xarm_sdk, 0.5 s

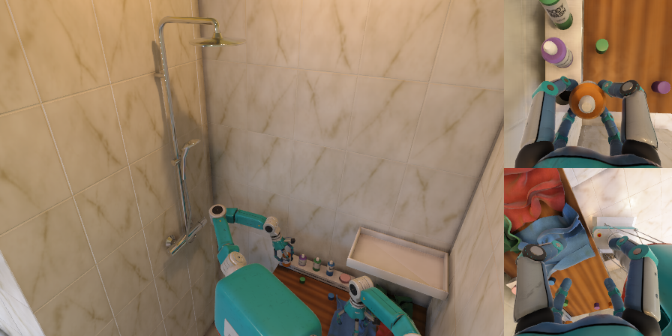R 302 -233 187, 0 0 -100, -71 70 0, 81, tips 0 -47 123, 47 0 123, 0 47 123, -47 0 123. L 402 257 105, 22 -37 -90, -39 -88 27, 41, tips 0 28 122, 28 0 123, 0 -27 123, -28 0 123. Base. Camera -506 -622 1357, 53 69 -49, 79 -61 0
right.set_servo_cartesian([301.8, -232.6, 186.7, 179.9, -0.1, -134.7])
right.set_gripper_position(547)
right.move_thumb(0.0, -47.5, 123.3)
right.move_index(47.1, 0.0, 123.0)
right.move_middle(0.0, 47.1, 123.0)
right.move_ring(-47.5, 0.0, 123.3)
left.set_servo_cartesian([401.7, 257.2, 104.8, 163.5, -19.7, -17.9])
left.set_gripper_position(280)
left.move_thumb(0.0, 27.9, 122.5)
left.move_index(28.2, 0.0, 122.8)
left.move_middle(0.0, -26.9, 122.6)
left.move_ring(-27.7, 0.0, 123.0)
base.move(0.0, 0.0, 0.0)

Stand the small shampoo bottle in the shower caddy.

right.set_servo_cartesian([302.0, -232.8, 186.5, 179.9, -0.2, -134.7])
right.set_gripper_position(549)
right.move_thumb(0.0, -47.9, 123.5)
right.move_index(47.2, 0.0, 123.5)
right.move_middle(0.0, 47.2, 123.5)
right.move_ring(-47.8, 0.0, 123.4)
left.set_servo_cartesian([448.9, 289.5, 100.2, 163.7, -20.0, -18.0])
left.set_gripper_position(179)
left.move_thumb(0.0, 13.0, 116.1)
left.move_index(5.2, -2.0, 113.8)
left.move_middle(0.0, -3.8, 112.1)
left.move_ring(-3.7, -2.0, 112.0)
base.move(0.2, 0.0, 0.0)
